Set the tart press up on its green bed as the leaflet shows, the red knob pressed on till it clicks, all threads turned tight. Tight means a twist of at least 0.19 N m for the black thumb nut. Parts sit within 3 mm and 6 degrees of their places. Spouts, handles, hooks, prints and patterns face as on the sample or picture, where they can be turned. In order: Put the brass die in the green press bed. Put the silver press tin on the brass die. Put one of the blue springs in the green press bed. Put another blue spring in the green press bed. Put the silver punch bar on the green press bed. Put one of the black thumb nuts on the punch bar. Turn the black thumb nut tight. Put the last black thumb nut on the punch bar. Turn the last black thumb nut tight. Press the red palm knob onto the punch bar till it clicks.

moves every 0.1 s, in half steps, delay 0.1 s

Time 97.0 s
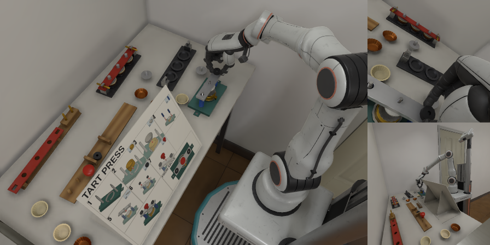C558 R542717444499600499419500559007t511547675i522587678m509563590r486560580l469559572e588609339

R508498504503550498500
R507498502503546498500t521534486i502466485
R502498499503534498500i496465484
Rt522533487i498465484
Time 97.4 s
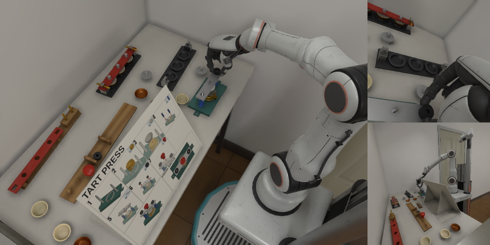C558 R542717444498600499444500583006t511548674i526587678m509564589r486561580l469559572e589608331

R512496503500506497500t524536486i506467486
hold
Ri500465484
R500498497502510499500t518535486i496463483
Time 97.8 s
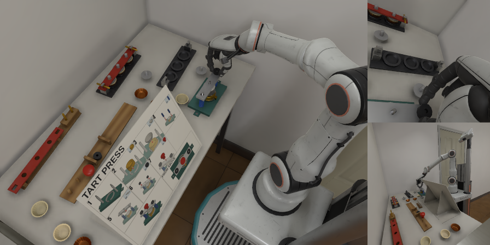C558 R543716445499600500447500585006t518548675i533587678m509564589r486561580l469559572e589608330

R503498498500522497500t519535485i498463483
R508498501500530497500t525536485i504467486
R510498500500534500500
R506498498500536500500t526536485i499465484
